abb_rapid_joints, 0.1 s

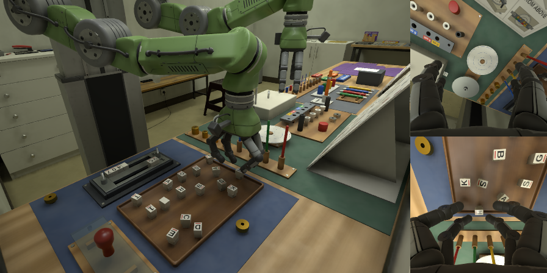R joints -32 22 33 39 142 114 -13, 529 81 857, 0 -1 -100, -99 -14 0, 46, tips 18 -31 131, 18 31 130, -18 21 147, -18 -21 147. L joints 23 -16 82 47 119 149 -140, 466 365 995, 0 0 -100, 57 -82 0, 126, tips 18 74 147, 18 -74 147, -18 -74 147, -18 74 147. Torso joints 769. Base. Camera 842 -270 1172, -69 57 -45, 65 76 -3
T_ROB_R: MoveAbsJ [-32.0,21.6,32.7,38.6,142.3,113.7,-13.5], vmax, fine, tool0;
T_ROB_R: g_MoveTo 45.5;
T_ROB_R: Set_thumb [18.4,-30.9,130.9];
T_ROB_R: Set_index [18.4,30.6,130.2];
T_ROB_R: Set_middle [-18.4,21.0,147.0];
T_ROB_R: Set_ring [-18.4,-20.9,147.1];
T_ROB_L: MoveAbsJ [23.3,-15.7,82.3,46.8,118.5,149.5,-139.8], vmax, fine, tool0;
T_ROB_L: g_MoveTo 126.1;
T_ROB_L: Set_thumb [18.4,74.0,146.6];
T_ROB_L: Set_index [18.4,-74.1,146.5];
T_ROB_L: Set_middle [-18.4,-74.1,146.5];
T_ROB_L: Set_ring [-18.4,74.1,146.5];
Set_torso [769.3];
Set_base [0.0,0.0,0.0];

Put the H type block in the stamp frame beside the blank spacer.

T_ROB_R: MoveAbsJ [-31.9,22.1,31.3,38.4,143.2,111.9,-12.6], vmax, fine, tool0;
T_ROB_R: g_MoveTo 45.8;
T_ROB_R: Set_thumb [18.4,-30.9,130.4];
T_ROB_R: Set_index [18.4,30.9,130.0];
T_ROB_R: Set_middle [-18.4,21.1,147.0];
T_ROB_R: Set_ring [-18.4,-21.0,147.0];
T_ROB_L: MoveAbsJ [23.3,-15.8,82.4,46.9,118.5,149.5,-139.8], vmax, fine, tool0;
Set_base [0.1,0.0,0.0];
